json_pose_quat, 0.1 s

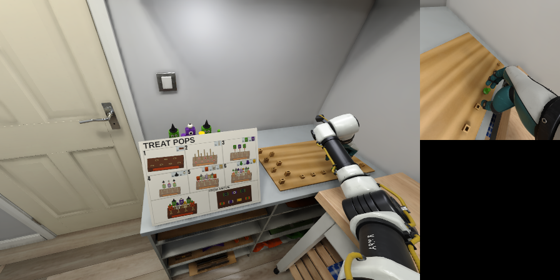R 364 -784 99, 0 1 -100, -7 -100 -1, 38, tips 15 20 125, 24 73 126, 7 73 126, -10 40 66, -22 39 60. Base. Head -23 33. Camera 113 -42 579, 72 -33 -61, -40 -92 3
{"arm": {"position": [0.364, -0.784, 0.099], "rotation": [0.003, -0.999, 0.033, -0.001], "gripper": 0.038, "thumb": [0.015, 0.020, 0.125], "index": [0.024, 0.073, 0.126], "middle": [0.007, 0.073, 0.126], "ring": [-0.010, 0.040, 0.066], "little": [-0.022, 0.039, 0.060]}, "base": [0.000, 0.000, 0.000], "head": [-0.409, 0.574]}

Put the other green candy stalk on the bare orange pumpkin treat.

{"arm": {"position": [0.343, -0.815, 0.088], "rotation": [-0.001, -0.997, 0.081, 0.001], "thumb": [0.015, 0.019, 0.125], "little": [-0.021, 0.039, 0.059]}}
